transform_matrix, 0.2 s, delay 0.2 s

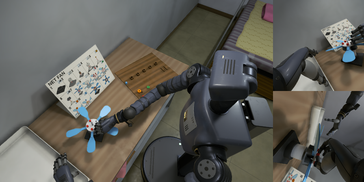R 600 -17 133, 90 -20 -40, 24 97 6, 2, tips 18 34 106, 18 57 108, 7 44 67, -10 42 59, -22 40 54. L 668 213 151, 16 -54 -82, -67 55 -50, 96, tips 15 12 123, 21 -106 124, 4 -106 125, -12 -107 122, -28 -104 102. Base. Camera 358 361 1088, 2 -57 -82, -99 -11 5
right matrix: -0.373 0.242 0.896 0.600 0.151 0.968 -0.198 -0.017 -0.915 0.061 -0.398 0.133; gripper: 0.002; thumb: 0.018 0.034 0.106; index: 0.018 0.057 0.108; middle: 0.007 0.044 0.067; ring: -0.010 0.042 0.059; little: -0.022 0.040 0.054
left matrix: -0.728 -0.666 0.165 0.668 -0.630 0.554 -0.544 0.213 0.271 -0.499 -0.823 0.151; gripper: 0.096; thumb: 0.015 0.012 0.123; index: 0.021 -0.106 0.124; middle: 0.004 -0.106 0.125; ring: -0.012 -0.107 0.122; little: -0.028 -0.104 0.102
base: 0.000 0.000 0.000

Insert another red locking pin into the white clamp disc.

right matrix: -0.373 0.241 0.896 0.600 0.151 0.968 -0.198 -0.017 -0.915 0.061 -0.398 0.131; gripper: 0.006; thumb: 0.018 0.030 0.107; index: 0.018 0.061 0.108; little: -0.021 0.040 0.054
